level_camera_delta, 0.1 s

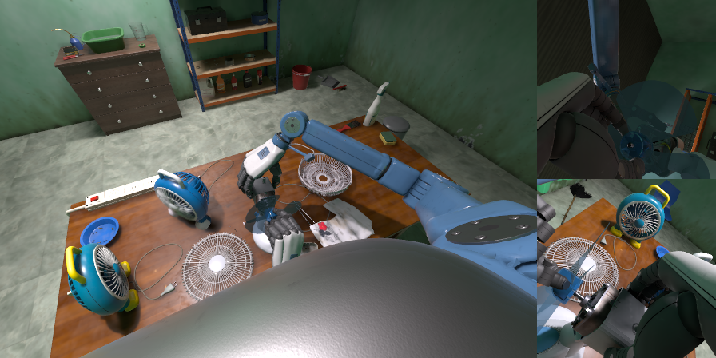R -24 667 507, -1 100 0, -92 -1 -40, 70, tips 21 21 177, 30 114 178, 6 112 178, -18 107 173, -39 108 155. L 16 680 388, -48 13 87, -49 78 -39, 22, tips 21 -36 176, 21 -94 178, 9 -64 89, -15 -61 80, -31 -59 73. Camera 915, 0 77 64, 100 0 0

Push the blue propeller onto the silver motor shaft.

R501500499500500500501t500499500i500501500m500501500r501500500l500500500 L499502500500500500485t503481496i502516496m500500500r500500500l500500499
